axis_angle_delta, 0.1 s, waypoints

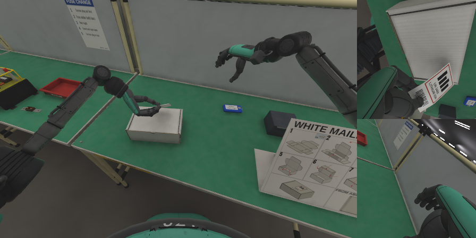R 599 -181 298, 28 19 -94, 77 54 34, 68, tips 15 5 124, 21 88 125, 4 89 125, -12 89 122, -28 91 109. L 519 93 188, 25 -94 -22, 53 -6 85, 0, tips 16 -43 124, 22 -56 126, 4 -52 124, -12 -47 122, -28 -49 109. Base. Head 0 46. Camera 104 6 577, 66 0 -75, 0 -100 0

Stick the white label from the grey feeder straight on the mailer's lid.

right position: 0.0 -0.3 -0.1; rotation: 0.98 -0.21 0.00 0.3; gripper: 6.8; thumb: 0.0 0.0 0.0; index: 0.0 0.0 0.0; middle: 0.0 -0.1 0.0; little: 0.0 -0.1 0.0
left position: -0.1 -0.5 0.1; rotation: 0.50 -0.20 0.84 0.6; gripper: 0.0; thumb: 0.0 -0.7 -0.2; index: -0.1 0.5 -0.2; middle: 0.0 0.6 -0.3; ring: 0.0 0.0 0.0; little: 0.0 -0.1 0.0
base: -0.1 1.2 0.7
head: 0.1 0.0
